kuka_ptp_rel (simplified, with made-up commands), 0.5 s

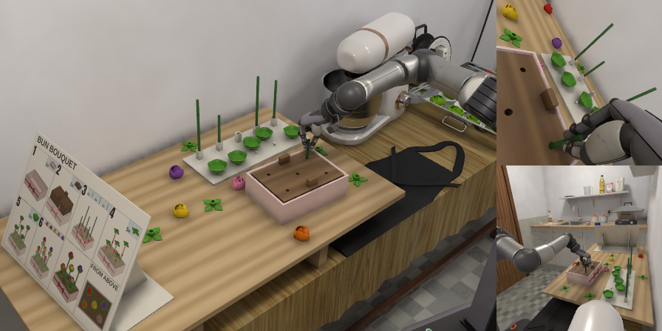R joints 128 102 51 120 -134 -85 79, 396 -440 237, -1 0 -100, 53 -85 0, 0, tips 13 31 105, 20 43 106, 6 43 106, -8 35 51. Torso joints 701. Base. Camera 1140 714 1167, -35 -72 -59, -91 42 2

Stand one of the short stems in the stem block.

PTP_REL {A1 -0.01, A2 0.21, A3 0.12, A4 0.15, A5 -0.04, A6 -0.10, A7 -0.12}
SET_thumb({thumb_x -1.5, thumb_y -5.4, thumb_z 1.5})
SET_index({index_x 1.0, index_y 3.3, index_z 0.9})
SET_middle({middle_x 0.3, middle_y 1.7, middle_z 1.2})
